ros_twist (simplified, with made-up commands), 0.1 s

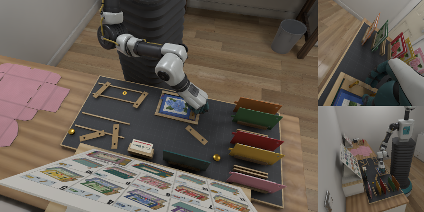R 475 -332 54, 3 0 -100, 97 22 3, 21, tips 15 29 124, 24 65 125, 6 65 125, -10 40 66, -22 40 59. Base. Camera 621 -739 725, -34 41 -85, 80 60 -3

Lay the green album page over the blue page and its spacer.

twist: {linear: {x: 0.002, y: 0.000, z: 0.099}, angular: {x: 0.00, y: 0.00, z: 0.00}}
gripper: {position: 0.021}
thumb: {thumb_x: 0.000, thumb_y: 0.000, thumb_z: 0.000}
index: {index_x: 0.000, index_y: 0.000, index_z: 0.000}
middle: {middle_x: 0.000, middle_y: 0.000, middle_z: 0.000}
ring: {ring_x: 0.000, ring_y: 0.000, ring_z: 0.000}
little: {little_x: 0.008, little_y: -0.010, little_z: 0.008}
cmd_vel: {linear: {x: 0.000, y: 0.000}, angular: {z: 0.00}}
